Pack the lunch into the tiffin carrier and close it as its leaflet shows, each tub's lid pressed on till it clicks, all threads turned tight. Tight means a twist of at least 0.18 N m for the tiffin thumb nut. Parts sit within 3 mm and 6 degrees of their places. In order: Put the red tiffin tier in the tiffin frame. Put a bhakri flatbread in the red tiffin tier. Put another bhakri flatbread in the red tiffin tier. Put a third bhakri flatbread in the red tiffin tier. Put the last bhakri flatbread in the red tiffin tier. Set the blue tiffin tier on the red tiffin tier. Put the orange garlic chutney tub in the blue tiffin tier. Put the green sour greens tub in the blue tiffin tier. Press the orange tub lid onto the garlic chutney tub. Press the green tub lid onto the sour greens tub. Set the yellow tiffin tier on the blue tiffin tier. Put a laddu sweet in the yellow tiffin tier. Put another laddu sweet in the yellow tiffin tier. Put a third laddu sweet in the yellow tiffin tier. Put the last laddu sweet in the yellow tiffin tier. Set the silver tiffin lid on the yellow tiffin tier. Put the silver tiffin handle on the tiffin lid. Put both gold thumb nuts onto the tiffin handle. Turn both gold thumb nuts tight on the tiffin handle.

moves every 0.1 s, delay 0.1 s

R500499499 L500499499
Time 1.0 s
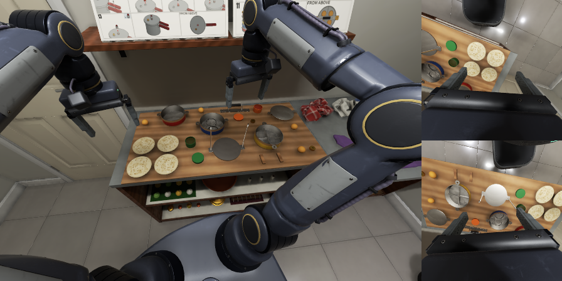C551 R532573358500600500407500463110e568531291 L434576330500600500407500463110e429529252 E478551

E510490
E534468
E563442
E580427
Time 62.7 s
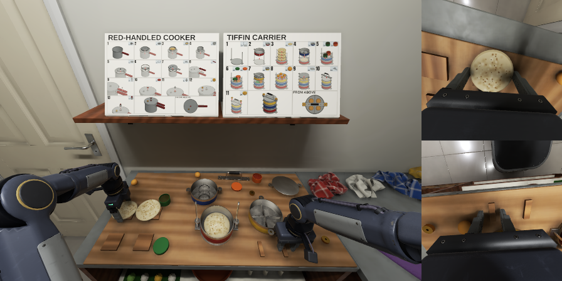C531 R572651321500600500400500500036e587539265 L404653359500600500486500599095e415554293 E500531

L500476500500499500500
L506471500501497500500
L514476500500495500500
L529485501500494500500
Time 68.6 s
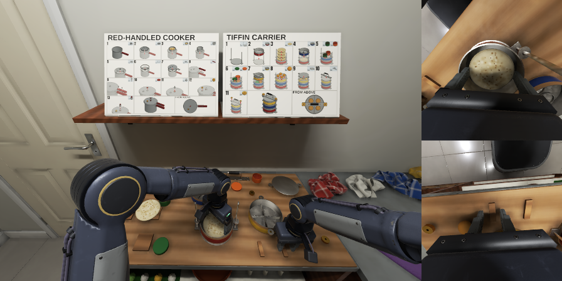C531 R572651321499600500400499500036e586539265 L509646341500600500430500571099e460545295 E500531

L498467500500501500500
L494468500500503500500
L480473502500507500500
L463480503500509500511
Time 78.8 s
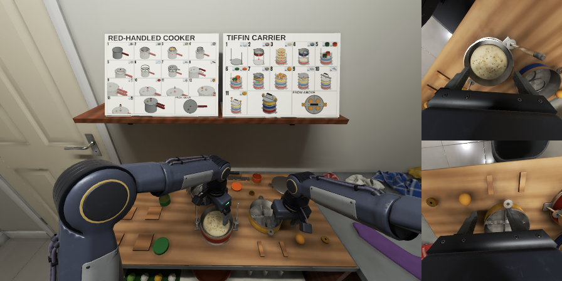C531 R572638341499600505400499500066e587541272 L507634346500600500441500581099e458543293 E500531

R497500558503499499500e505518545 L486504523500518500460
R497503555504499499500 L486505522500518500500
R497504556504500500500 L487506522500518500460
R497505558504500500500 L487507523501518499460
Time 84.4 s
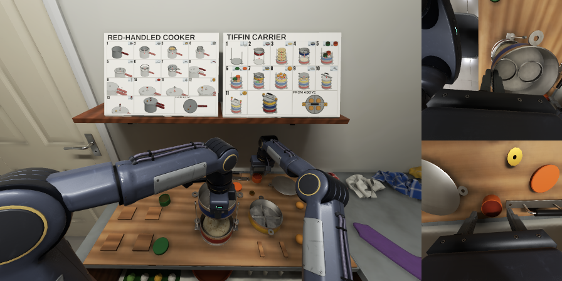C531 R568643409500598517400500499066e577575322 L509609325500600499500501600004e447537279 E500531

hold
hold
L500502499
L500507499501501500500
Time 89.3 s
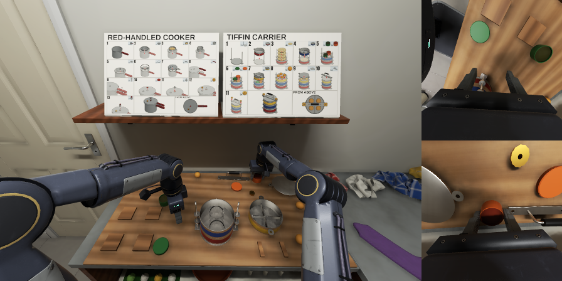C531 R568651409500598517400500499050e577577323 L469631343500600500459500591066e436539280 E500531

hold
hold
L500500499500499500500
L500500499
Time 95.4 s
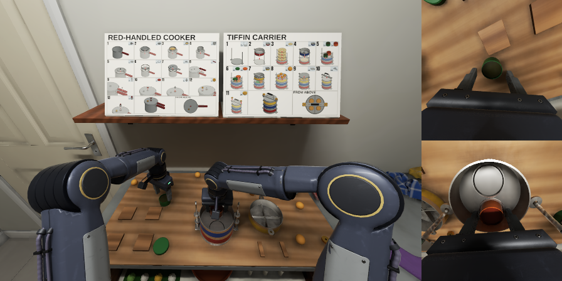C531 R509637349500599517400500500060e563544294 L447644371500600500413500549066e439550301 E500531

R501477499 L500508500
R500467499 L500512499
R501466499 L500513499
R507471500499500500500 L500513499
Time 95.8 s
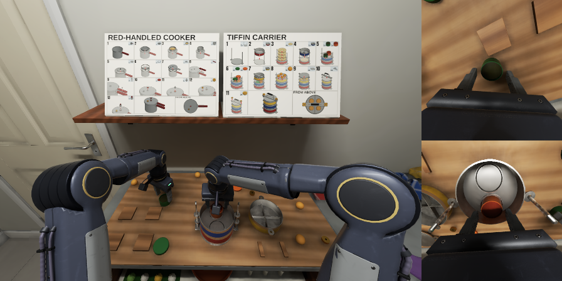C531 R510627349500599517400500500060e565542290 L447647371500600500413500549066e439552303 E500531

R516480501498500500514 L500511499500500500484
R531485503497500500500 L500507499
R543488504497500500500
R549489505497500500500
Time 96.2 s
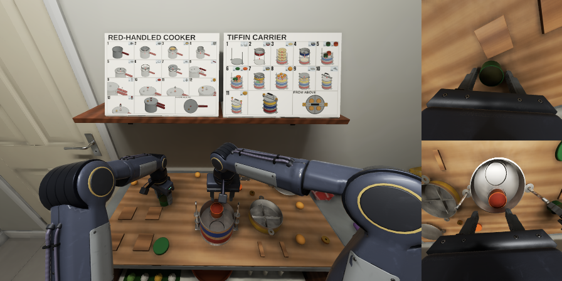C531 R519619350500599514400500500060e571541286 L447652372500600500413500549051e439553304 E500531

R552489505496499500500
R551488504496499500500
R552487503496500500500
R551486503496500500500
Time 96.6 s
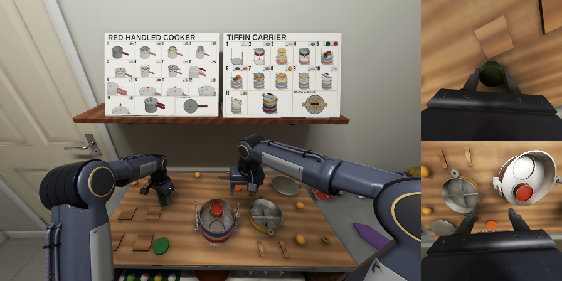C531 R540614353500600508400500499074e578540280 L447652372500600500413500549051e439553304 E500531

R551487504496500499500
R549489503496500499500
R547490503497500500500
R539493502497500500500
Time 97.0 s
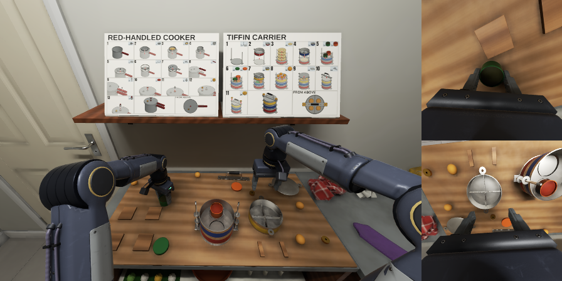C531 R561609355500600503400500499074e582541278 L447652372500600500413500549051e439553304 E500531

R527495501
R513498500499499499500
hold
R500499499
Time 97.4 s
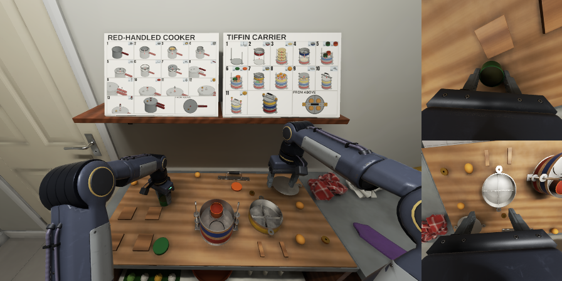C531 R570608356500600500400500498074e583541278 L447652372500600500413500549051e439553304 E500531

hold
L500497499
L500489499500499500500
L501479498
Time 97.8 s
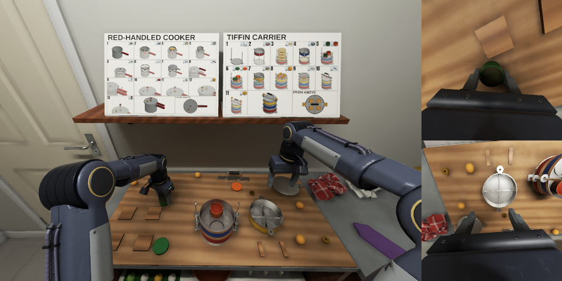C531 R571608356500600500400500498074e583541278 L447650371500600500413500549051e439552304 E500531

L508476490501496500500
L516478480500493500500
L525480469500492500500
L531479462500493500500
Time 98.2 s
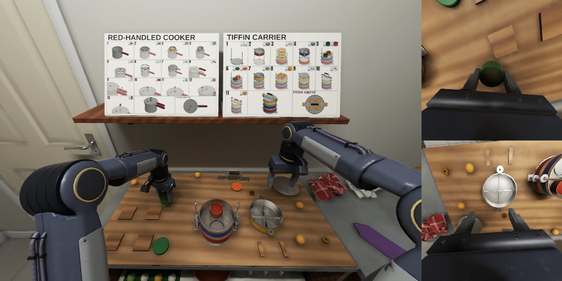C531 R570608356500600500400500498074e583541278 L452642366500600500409500542051e440548299 E500531

L533479458500493500500
L533480458500492500500
L534480459500492500500
L535479459499492499500
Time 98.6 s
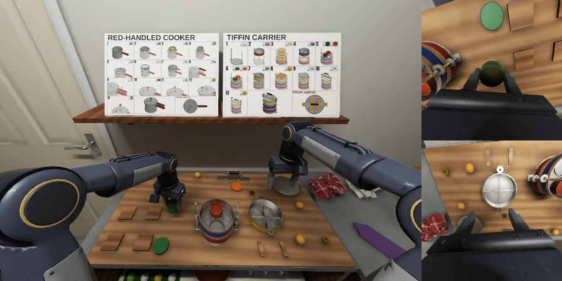C531 R570608356500600500400500498074e583541278 L468633347499600501405499531051e442539282 E500531

L537480460499491499500
L540482464500491500500
L546484471500490500500
L549488480499490500500
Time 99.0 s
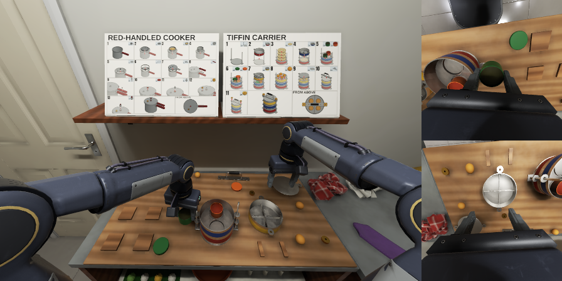C531 R570608356500600500400500498074e583541279 L485625333500600501402499518051e444535274 E500531

L552493492499490500500
L552496501500490500500
L542499506500491499500e532504514
L529500507500494499500
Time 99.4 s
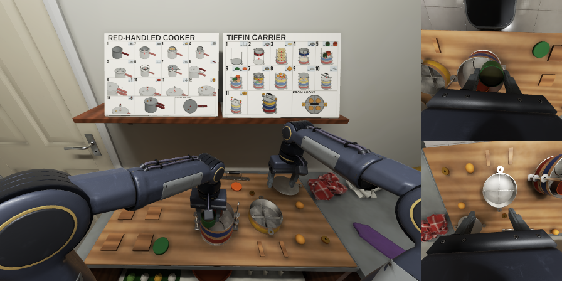C531 R570608356500600500400500498074e583541279 L505623332499600500400499504051e456536279 E500531

R499499499 L515500504500496499500
hold
hold
hold
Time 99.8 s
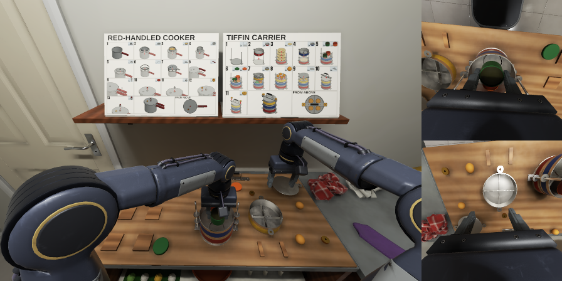C531 R570608356500600500400500498074e583541279 L510623334500600500400500500051e459537280 E500531

hold
hold
hold
L498499500
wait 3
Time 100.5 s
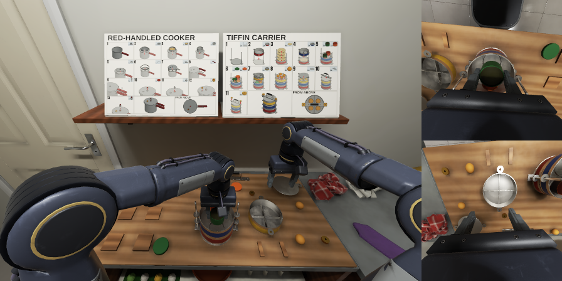C531 R570608356500600500400500498074e583541279 L509623334500600500400500500051e459537280 E500531

L499504497
L499510495
L499523496
L499533498
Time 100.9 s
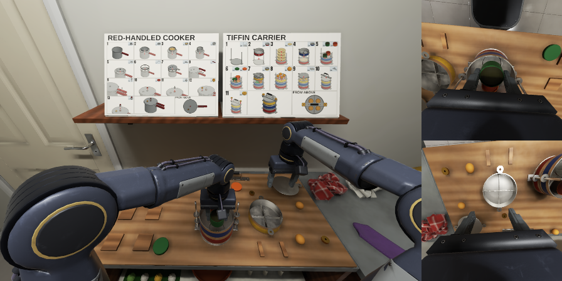C531 R570608356500600500400500498074e583541279 L509628333500600500400500500051e460538281 E500531

L499526499
L499514499
L499507499501501500500
L499505499
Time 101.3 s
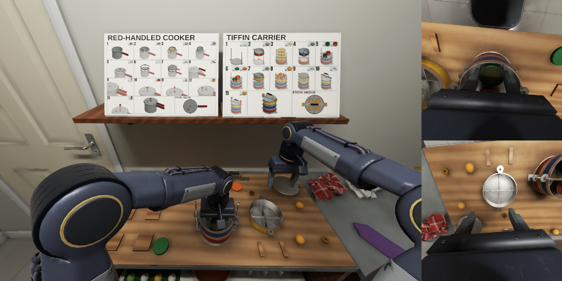C531 R570608356500600500400500498074e583541279 L509637333500600500400500501051e462539284 E500531

L500503499
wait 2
L499499499
L499499499500500500509
hold
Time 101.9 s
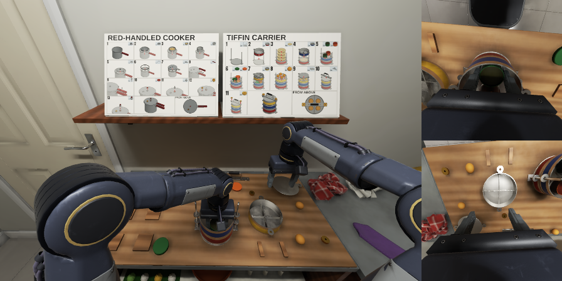C531 R570608356500600500400500498074e583541279 L509638333500600500400500501051e462539284 E500531

hold
hold
hold
hold
R493508504 L499487499
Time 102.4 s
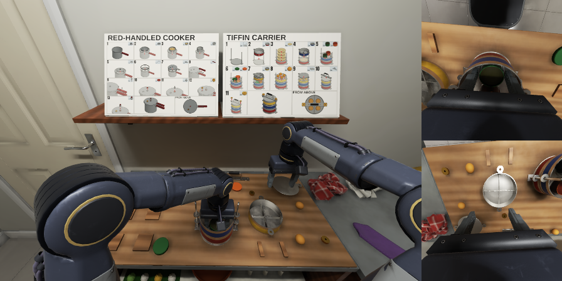C531 R570608356500600500400500498074e583541279 L509638333500600500400500501060e462539284 E500531

R485517509 L499475499500499500500
R478526516 L499465499500498500500
R474530522 L497463499500496500500
R472532528e493518538 L488470498500490500500
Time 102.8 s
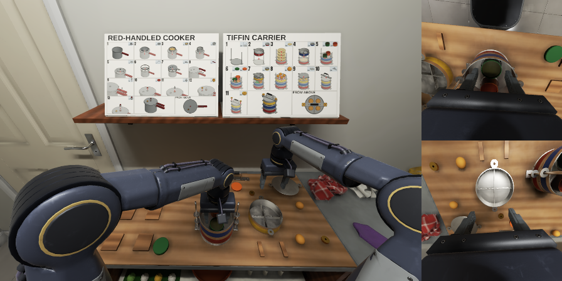C531 R564616361500600500400500498074e582543284 L509627333500600500400500499060e460538281 E500531

R472530531e491521540 L477481496500484500514
R472531534e486523542 L466488494500481500500
R473530535 L459490493500481500500
R474530535 L455490493500481500500
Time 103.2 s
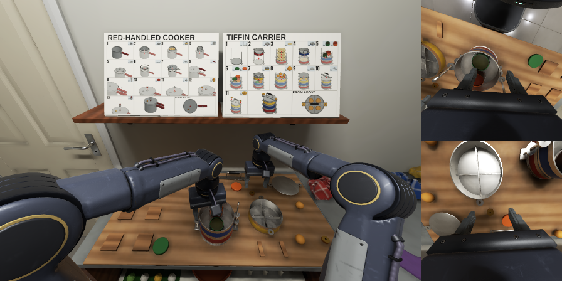C531 R551631376500600500400500498074e576554304 L496618331500600500404500473074e450535272 E500531

R475530535 L456489493500480500500
R475529535 L457489492500480500500
R478528532 L457489492500481500500
R483524525 L457488493500481501500
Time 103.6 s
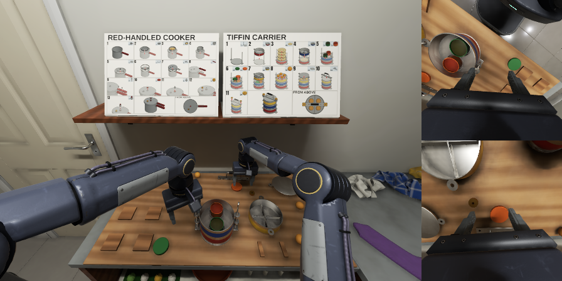C531 R541644391500600500400500498074e566567319 L478614328500600501415501447074e438534263 E500531

R489518516 L457488493499481501500
R495509507 L457488493500481500500
L456490492500481500500
L459492492500481501500
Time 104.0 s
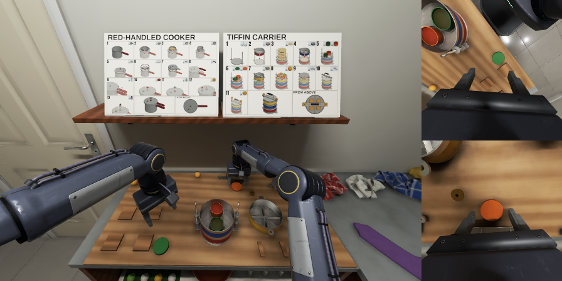C531 R538649395500600500400500498074e563572323 L460609325500600500433501426074e429536254 E500531

L463493494500482501500
L474495495500486500500
L484497497500490500500
L494499498
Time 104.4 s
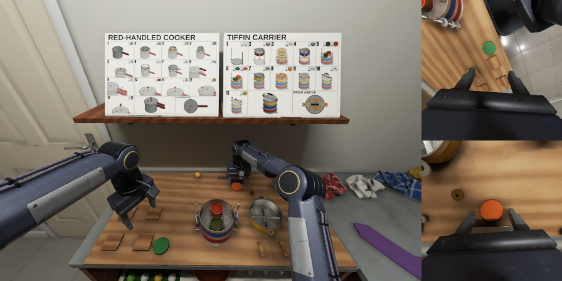C531 R538649395500600500400500498074e563572323 L448608323500600500450500413074e424537249 E500531

hold
hold
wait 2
L502499499
hold
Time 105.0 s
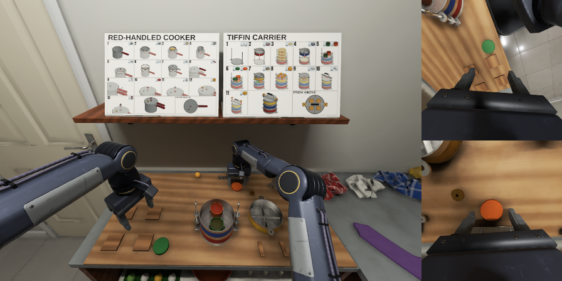C531 R538649395500600500400500498074e563572323 L448608323500600500451500413074e424537249 E500531

hold
hold
R500504501499501500500
R501508502
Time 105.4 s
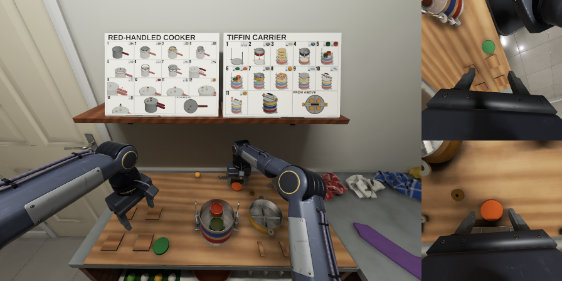C531 R538649395500600500400500498074e563573324 L448607323500600500451500413074e424537249 E500531

R501508501
R501505499
R500507498
R500509499
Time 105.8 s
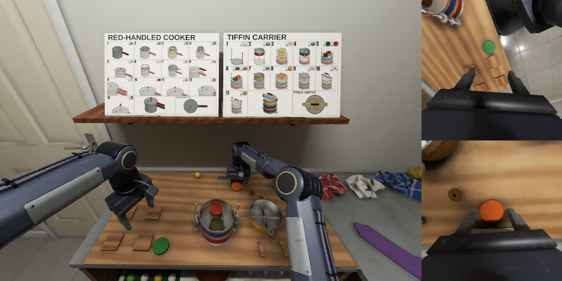C531 R538652396500600499400500499074e563574324 L448608323500600500451500413074e424537249 E500531

R500506500
R500502499
hold
R501499499500500501460
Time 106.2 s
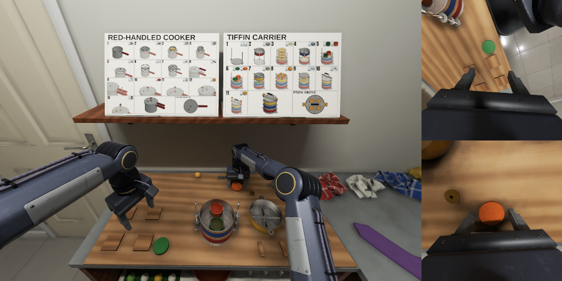C531 R538655396500600499400500499074e563575325 L448608323500600500451500413074e424537249 E500531

R501499499500500501460
R500499499500500500460
hold
R500500499501500500460
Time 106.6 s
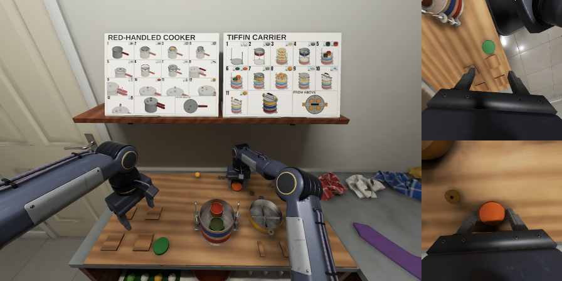C531 R538654396500600499400500499058e563575325 L448608323500600500451500413074e424537249 E500531

R501500499501500500490
R501500499500500500490
R500500499500500500490
hold
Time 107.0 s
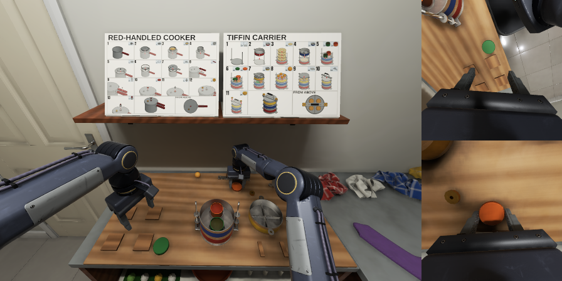C531 R538654396500600499400500499057e563575325 L448608323500600500451500413074e424537249 E500531

hold
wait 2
R500489499
R499478497
R494471489
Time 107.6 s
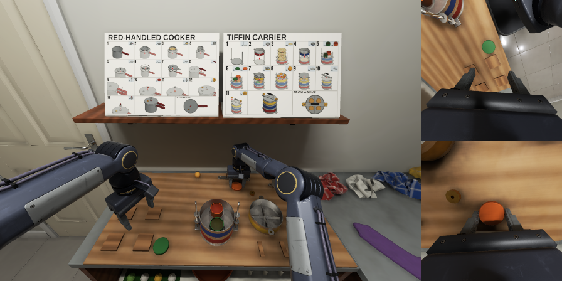C531 R538650396500600500400500499057e563573323 L448608323500600500451500413074e424537249 E500531

R487472478
R480471468
R476471460499501500500
R474471457
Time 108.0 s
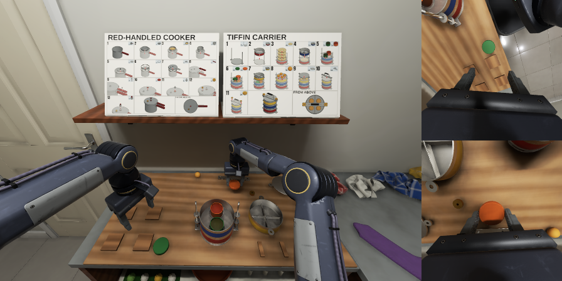C531 R530639384500600500400500500057e563561315 L448608323500600500451500413074e424537249 E500531

R474472457
R473475456e502476474
R474479455500501500500e502480476
R474483455
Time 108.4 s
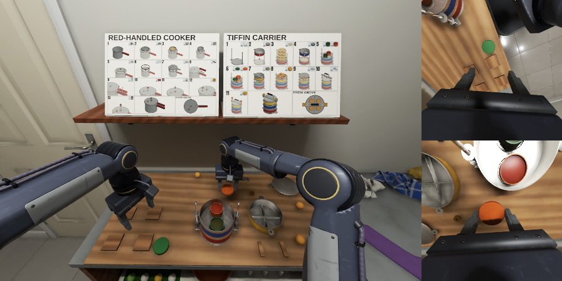C531 R519628365500600500400500501057e564550303 L448608323500600500451500413074e424537249 E500531

R473487456
R478492463
R485496473
R492498485
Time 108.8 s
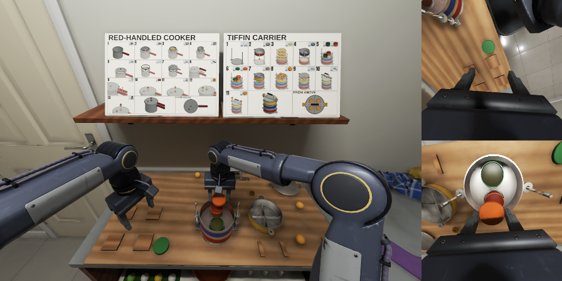C531 R510625350500600500400500501057e563545296 L448607323500600500451500413074e424537250 E500531

hold
hold
hold
hold
R500504499
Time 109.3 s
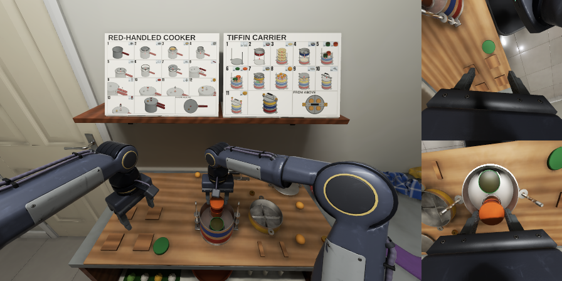C531 R510625349500600500400500501057e563544296 L448608323500600500451500413074e424537249 E500531

R500509500
R501515500
R501517500
R501514499
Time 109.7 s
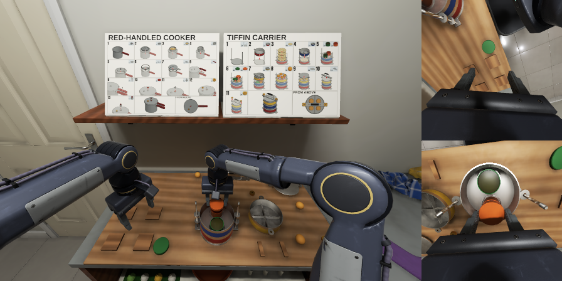C531 R509629349500600500400500501057e562545297 L448608323500600500451500413074e424537249 E500531

R501508499
R501505499
R500505499
R500505499
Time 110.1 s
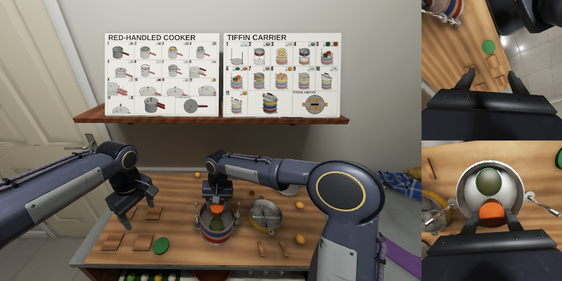C531 R510633349500600500400500501057e562546298 L448608323500600500451500413074e424537249 E500531

R500504499
R501502499
hold
hold
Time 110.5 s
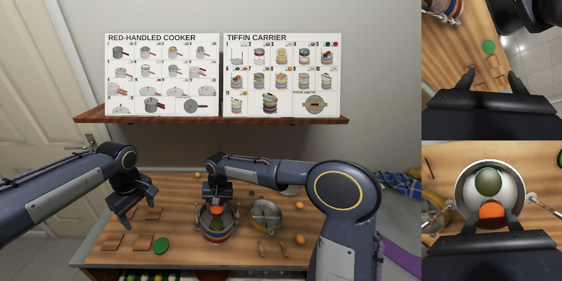C531 R509634349500600500400500501057e562546299 L448608323500600500451500413074e424537250 E500531

R501505499
R501508499
R501512499
R501515499
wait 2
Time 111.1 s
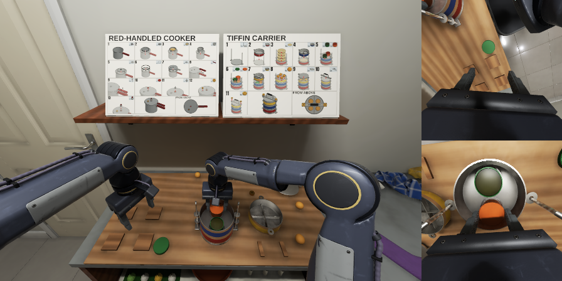C531 R509635350500600500400500501057e561546299 L448608324500600500451500413074e424537250 E500531

hold
R501510498
R501506498
R501503499
R501501499499500500510
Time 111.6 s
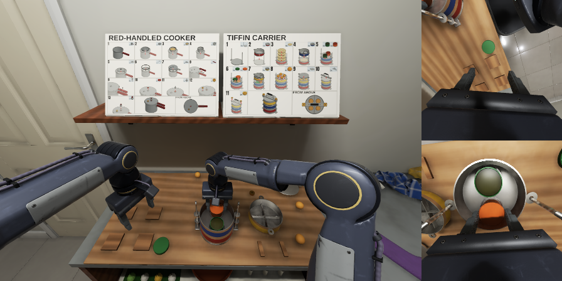C531 R509634350500600500400500501057e561546299 L448608323500600500451500413074e424537250 E500531

R501500499500500500509
hold
R500500498
hold
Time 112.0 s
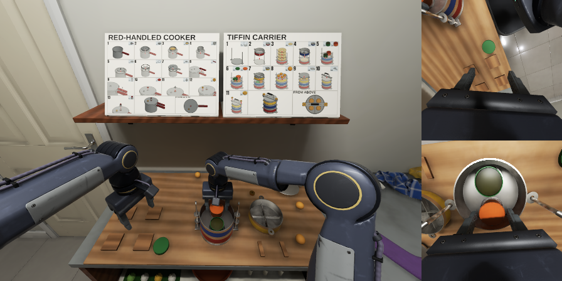C531 R510635349500600500400500501066e561546298 L448607323500600500451500413074e424537249 E500531

hold
hold
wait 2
R501487499 L503511499
R501475499 L505523499
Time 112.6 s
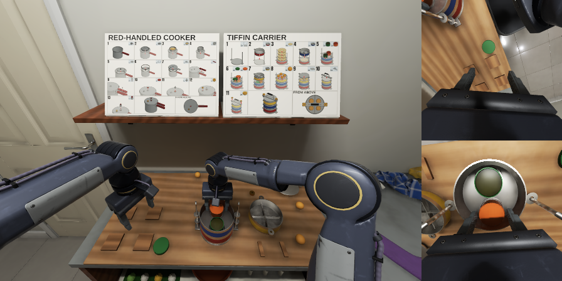C531 R510634349500600500400500501066e562546298 L448608323500600500451500413074e425537250 E500531

R502469499 L508535499
R505470500 L510543499
R518476501500501500500 L511549499
R533483501500501500460 L511549499
